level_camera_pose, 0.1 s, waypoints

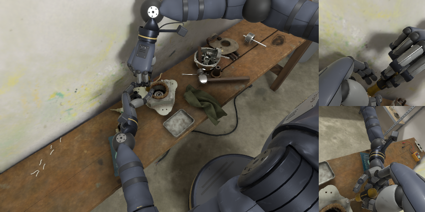R -61 589 477, -2 100 4, -37 3 -93, 15, tips 15 31 124, 24 61 125, 6 62 125, -10 43 56, -21 41 51. L -67 634 473, 71 7 70, 70 3 -71, 29, tips 15 -25 124, 24 -68 125, 6 -69 126, -10 -40 66, -22 -40 59. Base. Camera 783, -3 85 53, 100 3 0
R485647369498600504463503407015t500500500i500500500m500500500r500500500l500500500 L483658368571507570570503429029t500500500i500500500m500500500r500500500l500500500 B500500500

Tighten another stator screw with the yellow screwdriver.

R486647369498600503408499462001t502510497i499495498m500495498l500501499 L483659368m500499500 B500500501
